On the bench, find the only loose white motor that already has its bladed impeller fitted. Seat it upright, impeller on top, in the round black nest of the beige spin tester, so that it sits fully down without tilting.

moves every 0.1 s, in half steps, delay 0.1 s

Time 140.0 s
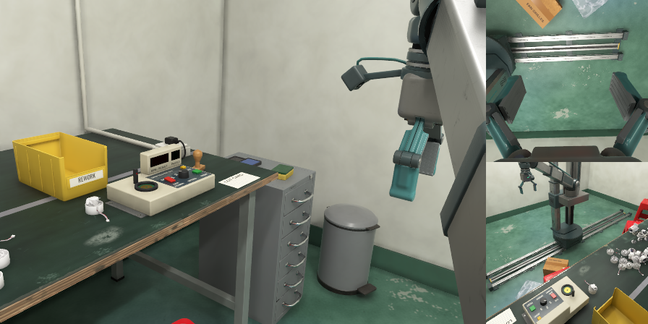C518 R553544368500600500557500582096e548498346

hold
B500499501
B500496504
B500491508
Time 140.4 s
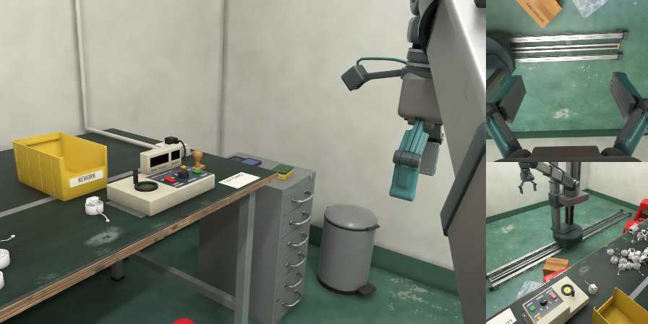C518 R553544368500600500557500582096e548498346

B500485513
B500480517
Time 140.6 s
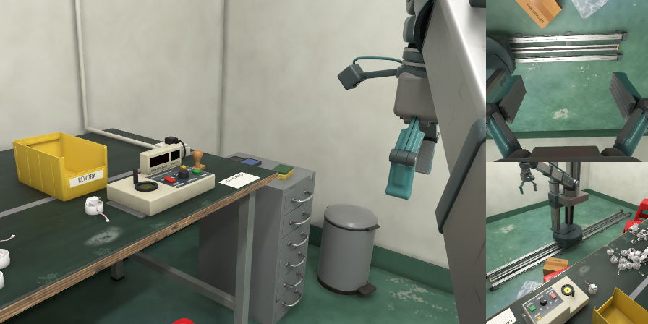C518 R552544370500600500556500583096e547498348

B499476521
B499472525
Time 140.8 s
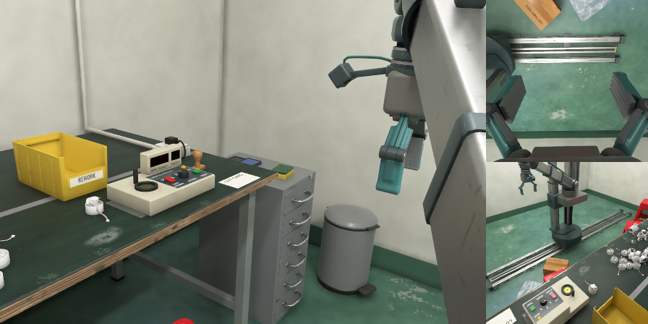C518 R549544374500600500554500584096e546498352

B499467528
B497462532
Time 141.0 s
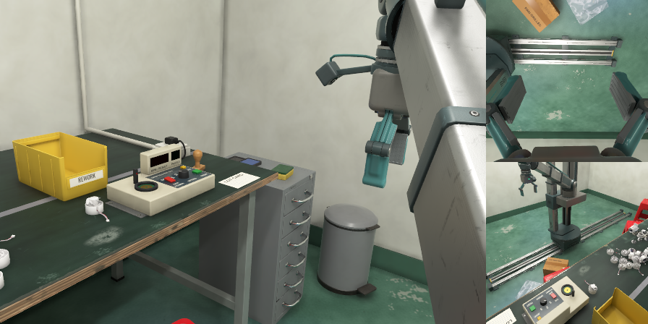C518 R546544379500600500551499586096e543498357

B496458536
B495454539
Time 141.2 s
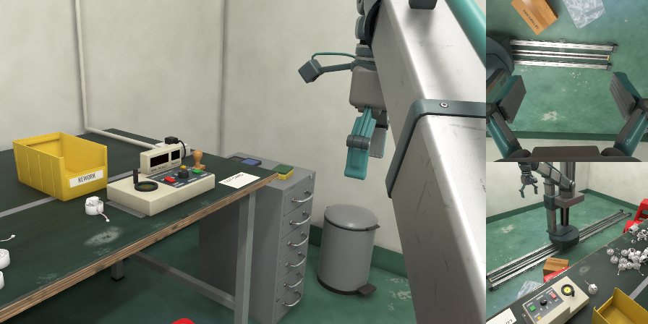C518 R542544386500600500547500588096e540498364

B492449542
B490445544
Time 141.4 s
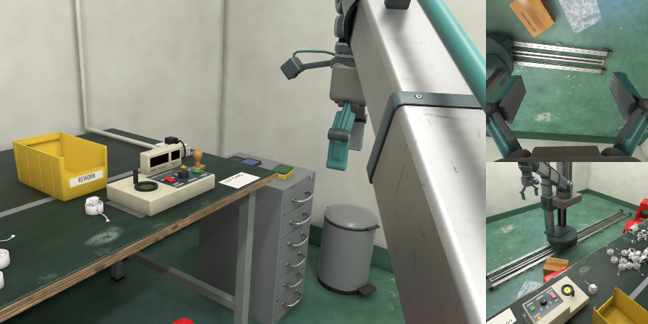C518 R536544394500600500542500591096e535498371

B488442547
B485440549
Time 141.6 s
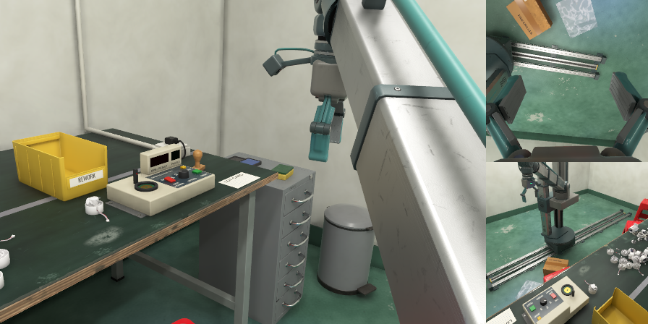C518 R531544403500600500536499593096e531498380

B482437552
B479434553
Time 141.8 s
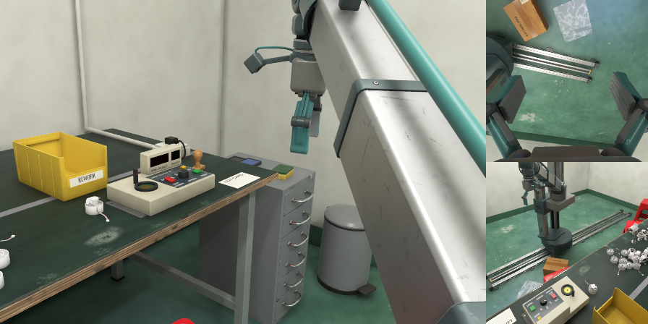C518 R524544412500600500529500596096e527498389

B476433555
B472433556
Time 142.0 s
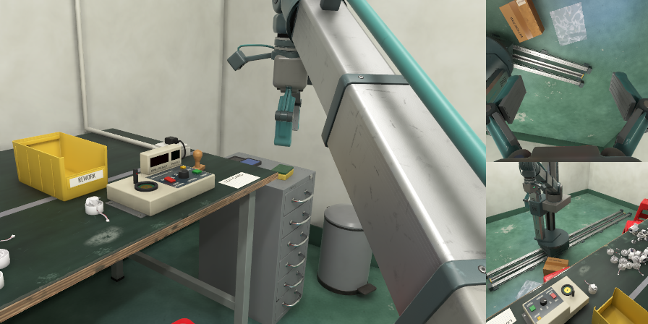C518 R518544421500600500522500598096e522498399

B468433556
B465433557
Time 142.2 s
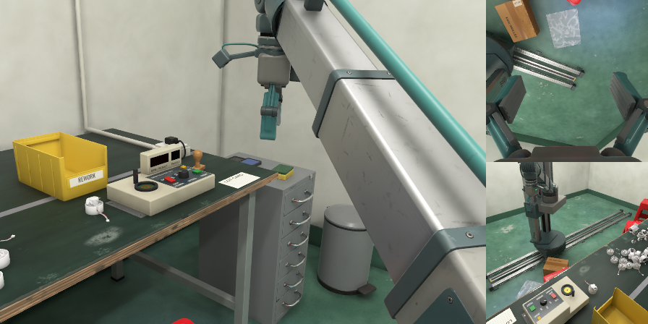C518 R512544429500600500513500599096e518498407

B463434557
B460436557
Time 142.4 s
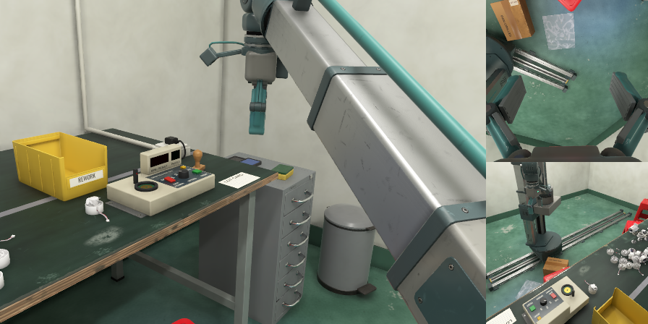C518 R506544436500600500505500600096e514498415

B458439556
B456442556
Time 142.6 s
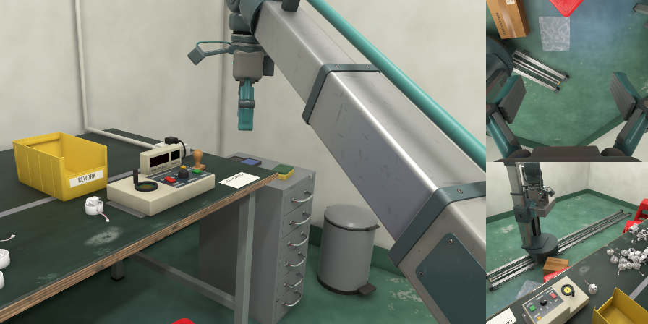C518 R501544442500600500496500600096e511498422

B455445555
B454449554
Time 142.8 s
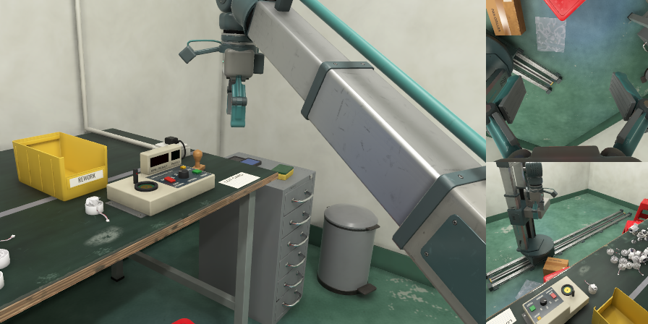C518 R496544447500600500488500599096e508498427

B453453552
B454457549
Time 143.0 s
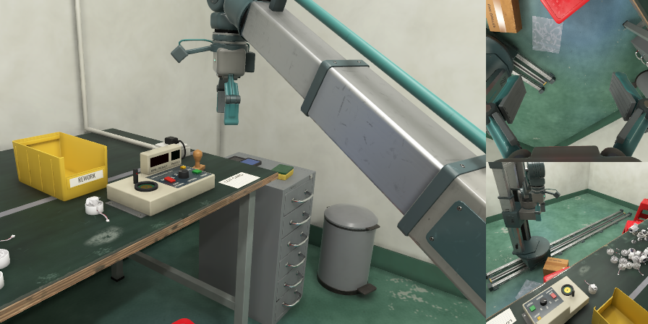C518 R492544450500600500480500598096e505498431

B456460547
B457465545
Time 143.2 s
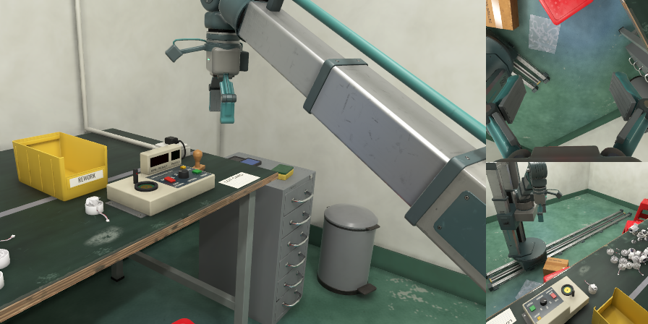C518 R490544452500600500473500596096e504498434

B459469542
B462473539
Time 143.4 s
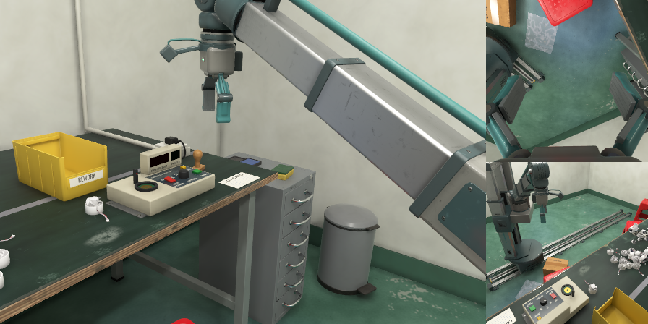C518 R487544453500600500466500594096e503498436

B464477536
B467480533
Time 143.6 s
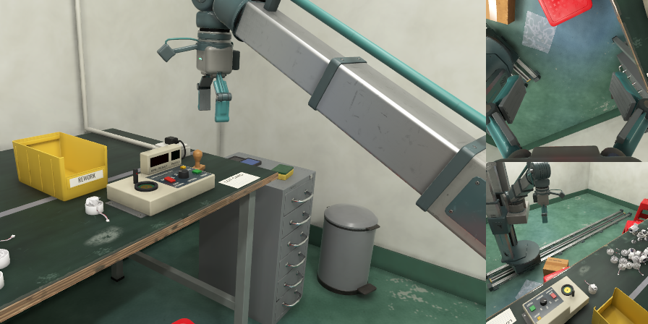C518 R485544453500600500461500592096e502498437

B471482529
B475486525
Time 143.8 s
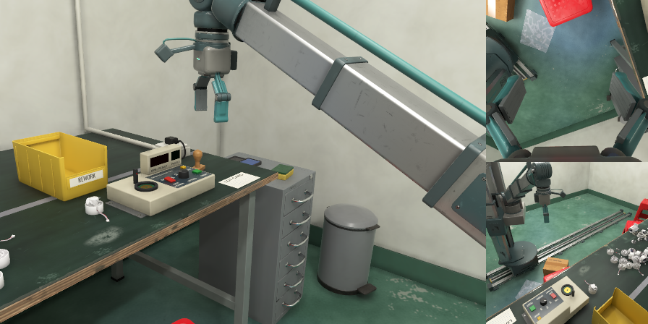C518 R485544452500600500456500590096e502498438

B479489521
B483491517
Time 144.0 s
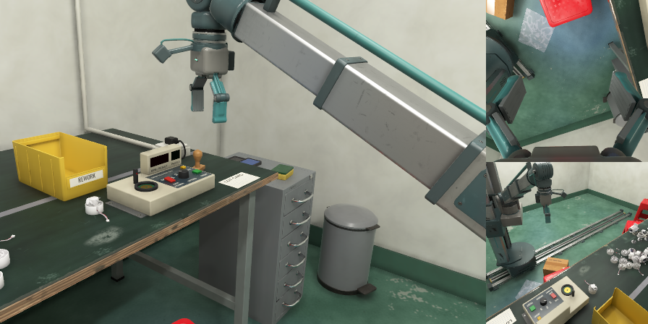C518 R484544452500600500453500588096e502498438

B486494513
B491496509
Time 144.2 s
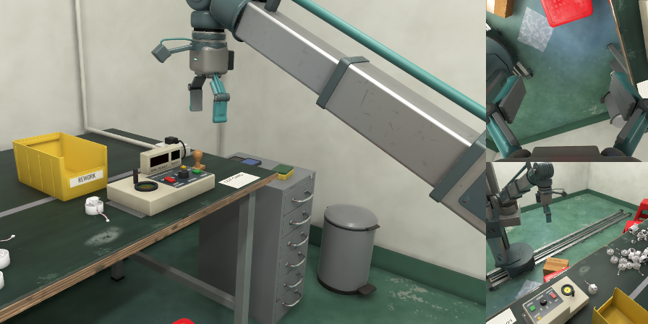C518 R483544451500600500450500587096e502498437

B495497505
hold
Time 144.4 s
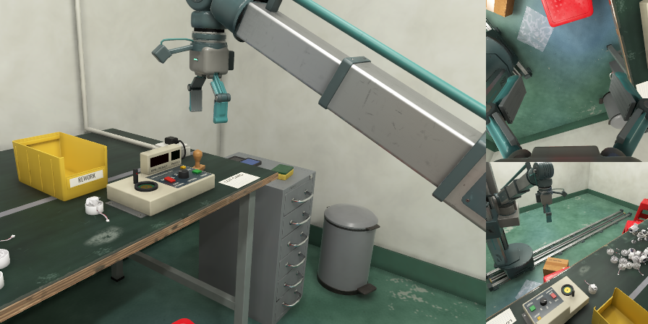C518 R484544451500600500449500586096e502498437

hold
hold
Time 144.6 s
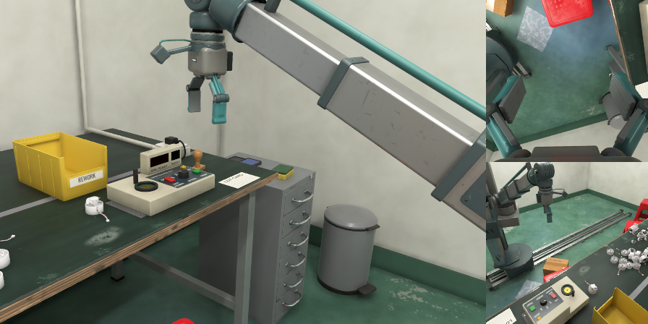C518 R483544451500600500449500586096e502498437

hold
hold
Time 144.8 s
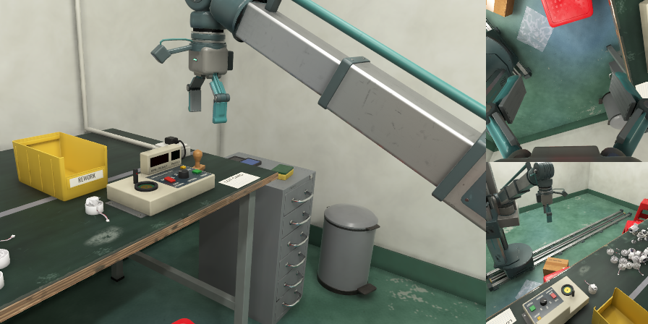C518 R483544451500600500449500586096e502498437

R480510511499510502500
R458522526501520504500
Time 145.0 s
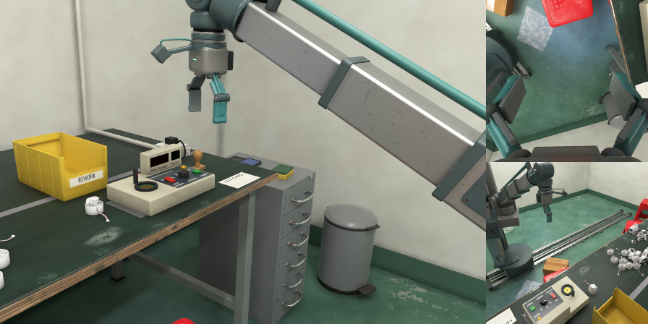C518 R483544451500600500449500586096e502498437

R433536540500530506500
R421542547500536508500
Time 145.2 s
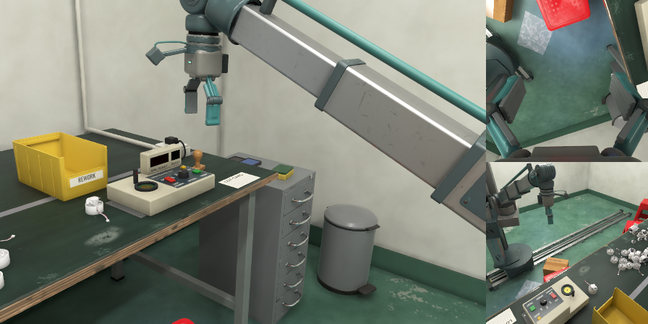C518 R479546453498600500455499589096e500499439

R414546551500542508500
R411550553500544508495
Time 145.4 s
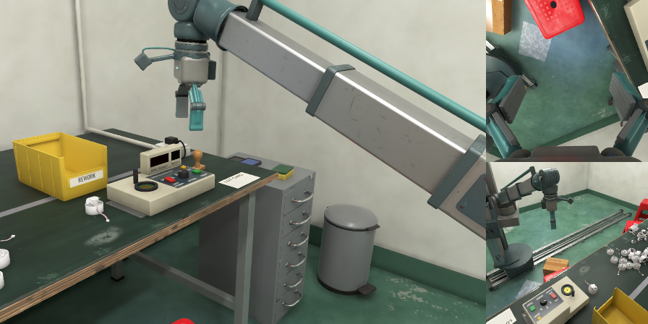C518 R472550457496600501465498594096e494502443

R411552553502542509500
R414554551501542511489
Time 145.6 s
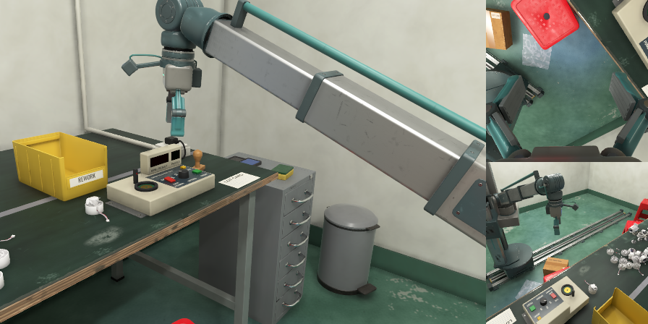C518 R464554462494600501478498598094e488505447

R416556552501542511500
R416558550499542510493
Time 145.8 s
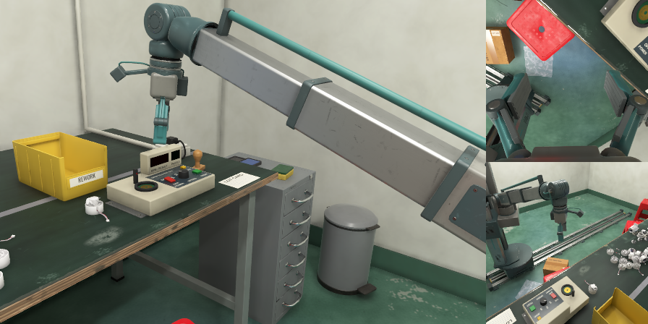C518 R456559466491600503491497600085e482510450

R416560550499542510500
R418562548502542509493
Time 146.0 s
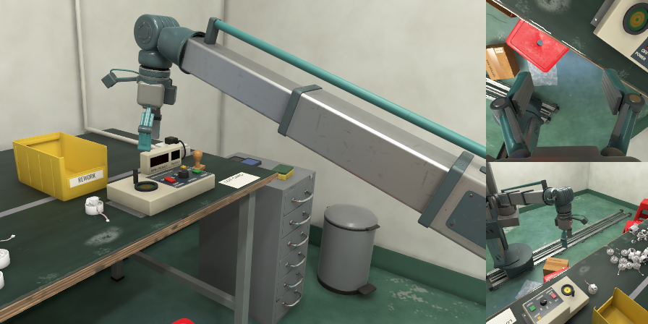C518 R449564471489599503504497600079e476514454

R420564549502542509500
R423568547502542509493
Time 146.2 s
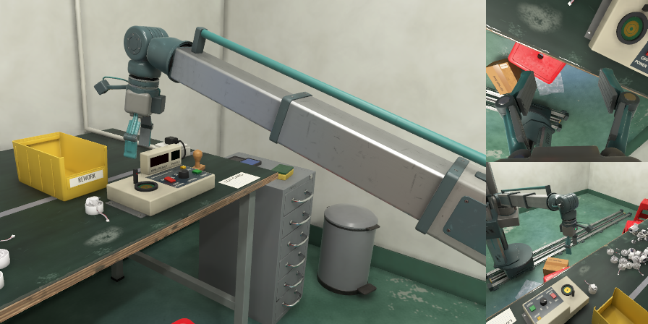C518 R442570475487599505517497599073e471519458

R423570547499542510500
R425574546499542510494
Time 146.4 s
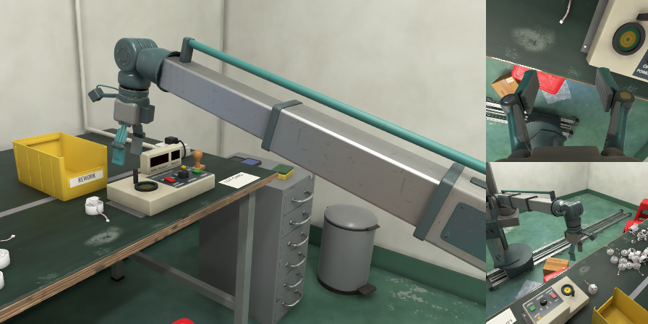C518 R435576479485599507529497596067e465524460

R428576545501542511500
R431578541502540509500
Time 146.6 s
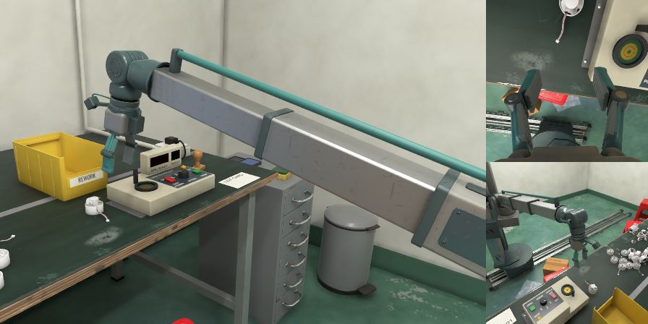C518 R428582483483598509542499591062e459530464

R441570536502532507500
R451560528501520504500
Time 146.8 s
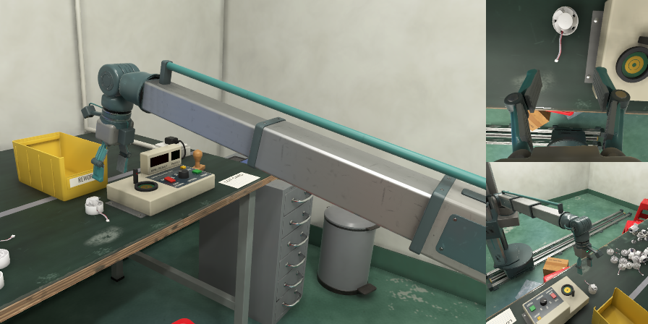C518 R422589487482598512552499585062e454536466

R471538517
R485520508
